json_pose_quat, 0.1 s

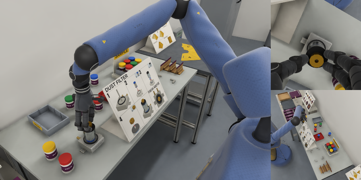R 654 146 135, 0 0 -100, -55 84 0, 33, tips 0 -28 176, 15 27 178, -15 27 178. Base. Camera 46 486 774, 56 -60 -56, -72 -69 1
{"arm": {"position": [0.654, 0.146, 0.135], "rotation": [0.002, 0.286, -0.958, 0.000], "gripper": 0.033, "thumb": [0.000, -0.028, 0.176], "index": [0.015, 0.027, 0.178], "middle": [-0.015, 0.027, 0.178]}, "base": [0.000, 0.000, 0.000]}

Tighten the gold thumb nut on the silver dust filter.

{"arm": {"rotation": [0.002, 0.482, -0.876, 0.000], "gripper": 0.034, "thumb": [0.000, -0.029, 0.176], "middle": [-0.015, 0.028, 0.178]}}
